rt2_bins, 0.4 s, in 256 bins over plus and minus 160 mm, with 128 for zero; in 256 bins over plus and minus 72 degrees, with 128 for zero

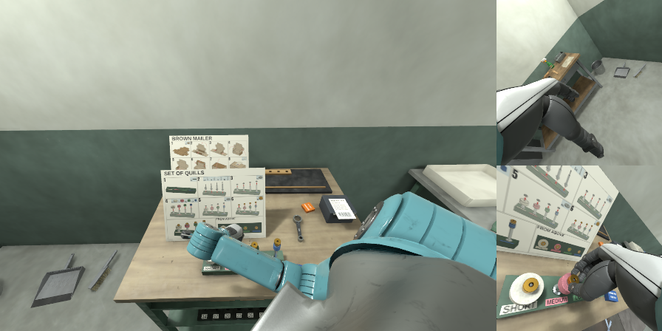R 366 -270 939, 1 1 -100, 14 -99 -1, 12, tips 16 33 123, 25 62 125, 6 59 124. L 329 461 1231, 1 0 -100, -87 -50 -1, 96, tips 15 12 123, 21 -106 124, 4 -106 125. Base. Head -46 36. Camera 86 -62 1542, 56 -58 -59, -72 -70 0

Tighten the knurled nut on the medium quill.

0 128 127 127 128 128 111 255 129 128 128 128 127 128 128 128 128 128 128 128 128 128 128 0 128 128 128 128 128 128 128 128 128 128 128 128 128 128
